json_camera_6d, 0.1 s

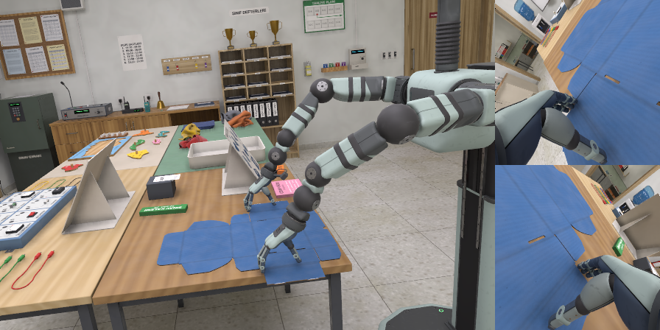R 51 156 1492, 19 94 28, -97 22 -8, 81, tips 13 -11 103, 18 90 104, 3 90 105, -11 90 102. L 91 267 1080, 19 95 26, 98 -19 -2, 81, tips 13 10 103, 18 -90 104, 4 -89 105, -11 -90 102. Base. Camera 1355, -10 -96 -27
{"right": {"position": [0.051, 0.156, 1.492], "rotation": [0.142, 0.260, -0.955, -0.972, 0.219, -0.085], "gripper": 0.081, "thumb": [0.013, -0.011, 0.103], "index": [0.018, 0.090, 0.104], "middle": [0.003, 0.090, 0.105], "ring": [-0.011, 0.090, 0.102]}, "left": {"position": [0.091, 0.267, 1.080], "rotation": [-0.030, -0.256, 0.966, 0.982, -0.187, -0.020], "gripper": 0.081, "thumb": [0.013, 0.010, 0.103], "index": [0.018, -0.090, 0.104], "middle": [0.004, -0.089, 0.105], "ring": [-0.011, -0.090, 0.102]}, "base": [0.000, 0.000, 0.000]}

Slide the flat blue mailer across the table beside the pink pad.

{"right": {"position": [0.052, 0.160, 1.493], "rotation": [0.142, 0.259, -0.955, -0.970, 0.231, -0.081], "gripper": 0.081, "thumb": [0.013, -0.010, 0.103], "index": [0.018, 0.089, 0.104], "middle": [0.003, 0.090, 0.105], "ring": [-0.011, 0.090, 0.102]}, "left": {"position": [0.093, 0.274, 1.081], "rotation": [-0.029, -0.257, 0.966, 0.977, -0.210, -0.027], "gripper": 0.081, "thumb": [0.013, 0.010, 0.103], "index": [0.017, -0.089, 0.104], "middle": [0.003, -0.091, 0.106], "ring": [-0.010, -0.090, 0.102]}, "base": [0.000, 0.000, 0.000]}
